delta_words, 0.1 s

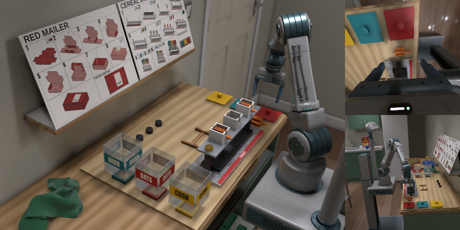R 445 811 1456, -11 98 -16, 83 0 -56, 100. Base. Camera 967, 2 54 84, 100 -4 0

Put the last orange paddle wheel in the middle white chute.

R left 1 down 47 near 3 tipnear 1 tipleft 1 B500500500
